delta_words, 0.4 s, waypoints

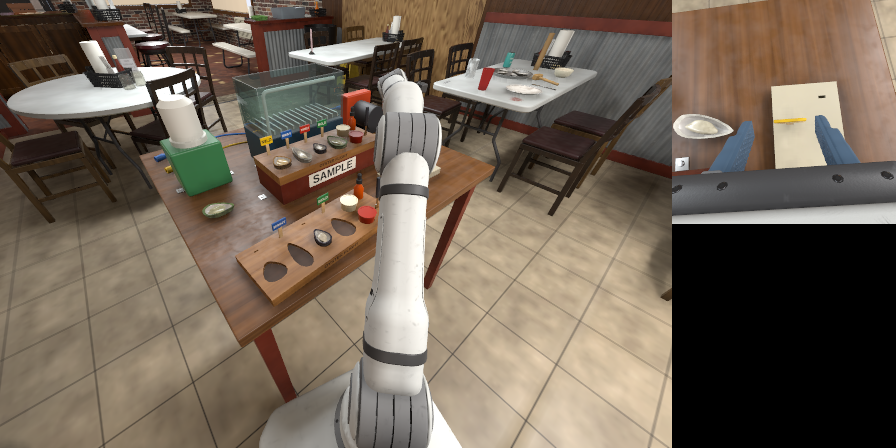R 255 381 834, 45 83 34, 60 -1 -80, 64. Base. Camera 498, 0 68 74, 100 0 0

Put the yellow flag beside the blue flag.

R right 9 down 21 near 1 tipaway 2 tipright 3
